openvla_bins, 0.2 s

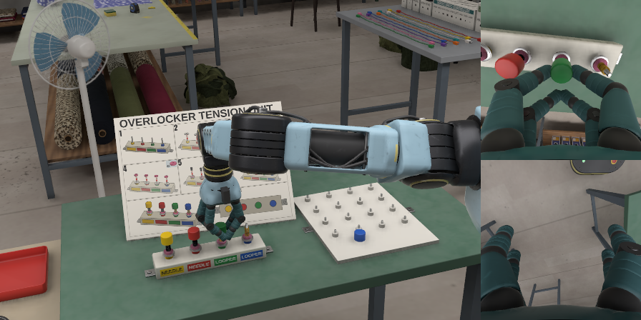R 854 -81 1221, 5 91 42, -100 4 5, 112, tips 19 -66 131, 19 66 131, -19 66 131, -19 -66 131. L -38 155 1285, 5 90 42, 94 -19 29, 17, tips 19 17 130, 19 -16 131, -19 -5 130, -19 5 130. Base. Camera 770, -5 -90 -42

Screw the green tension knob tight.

128 128 128 128 128 128 255 128 128 128 128 128 128 128 128 128 128 128 128 127 128 128 129 137 132 6 128 128 128 128 128 128 128 128 128 128 128 128 128 128 128
